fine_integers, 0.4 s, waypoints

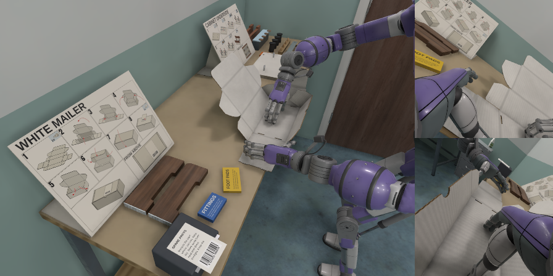R 463 -12 817, 1 1 -100, 12 99 1, 94, tips 15 -8 124, 21 101 126, 4 101 126, -12 101 122. L 442 207 842, 45 -83 -34, -88 -47 0, 96, tips 15 36 106, 21 -129 107, 4 -130 108, -13 -131 104. Base. Camera 317 951 1455, 34 -69 -63, -90 -44 -1
46284,-1206,81685,1821,31306,186,9411,1538,-789,12429,2095,10115,12557,386,10131,12557,-1227,10131,12170,44201,20741,84232,18666,-11192,13172,9600,1519,3640,10614,2131,-12944,10683,363,-13035,10781,-1264,-13102,10436,0,0,0

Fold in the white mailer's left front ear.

46285,-1253,80966,1871,31395,-226,9578,1501,-769,12448,2089,10030,12548,268,10641,12556,-1224,10148,12167,49642,20082,84293,19449,-10300,13807,9600,1475,3597,10596,2125,-13024,10635,369,-13037,10775,-1259,-13117,10427,-15,-2,-1
